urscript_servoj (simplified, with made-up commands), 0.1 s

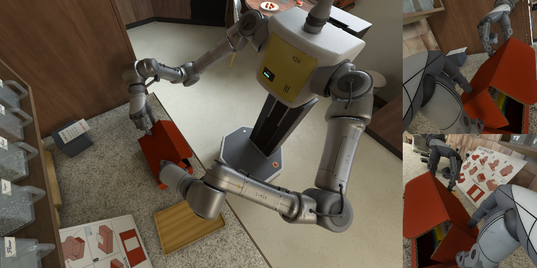R joints 40 26 -5 102 73 -84 -5, 677 -130 1023, -6 45 -89, 61 72 32, 26, tips 14 21 134, 16 81 135, 7 47 80, -11 43 71. L joints 54 45 -38 97 95 -55 -6, 688 73 1023, -11 -44 -89, -53 78 -32, 30, tips 13 -19 134, 16 -83 136, 6 -47 81, -11 -43 71. Torso joints 725. Base. Camera 732 325 1647, -29 -44 -85, -84 55 0
right: servoj([0.6994, 0.4614, -0.0845, 1.7786, 1.2812, -1.4655, -0.0904])
right: rq_move(190)
right: set_thumb([0.014, 0.021, 0.134])
right: set_index([0.016, 0.081, 0.135])
right: set_middle([0.007, 0.047, 0.080])
right: set_ring([-0.011, 0.043, 0.071])
left: servoj([0.9489, 0.7871, -0.6633, 1.6857, 1.6607, -0.9663, -0.1084])
left: rq_move(182)
left: set_thumb([0.013, -0.019, 0.134])
left: set_index([0.016, -0.083, 0.136])
left: set_middle([0.006, -0.047, 0.081])
left: set_ring([-0.011, -0.043, 0.071])
set_torso([0.725])
set_base([0.000, 0.000, 0.0000])

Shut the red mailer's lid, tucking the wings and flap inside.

right: servoj([0.7103, 0.4699, -0.0621, 1.7749, 1.2896, -1.4379, -0.1548])
right: rq_move(191)
right: set_thumb([0.014, 0.022, 0.133])
right: set_index([0.016, 0.079, 0.135])
right: set_middle([0.007, 0.047, 0.081])
left: servoj([0.9870, 0.8108, -0.6506, 1.7038, 1.6513, -0.9813, -0.0456])
left: rq_move(150)
left: set_thumb([0.011, -0.010, 0.134])
left: set_index([0.015, -0.094, 0.135])
left: set_middle([0.006, -0.047, 0.080])
